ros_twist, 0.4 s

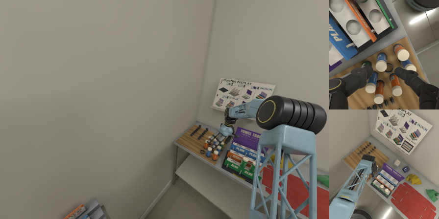R 793 -161 182, -1 -1 -100, -41 91 0, 43, tips 0 -34 176, 30 121 161, 0 32 179, -30 123 159. Base. Camera 30 218 855, 88 14 -46, 16 -99 0

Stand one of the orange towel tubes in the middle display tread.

twist: {linear: {x: 0.168, y: 0.191, z: -0.083}, angular: {x: 0.00, y: -0.01, z: 0.03}}
gripper: {position: 0.043}
thumb: {thumb_x: 0.000, thumb_y: 0.000, thumb_z: 0.000}
index: {index_x: 0.000, index_y: 0.004, index_z: -0.002}
middle: {middle_x: 0.000, middle_y: 0.000, middle_z: 0.000}
ring: {ring_x: 0.000, ring_y: 0.002, ring_z: -0.002}
cmd_vel: {linear: {x: 0.000, y: 0.000}, angular: {z: 0.000}}
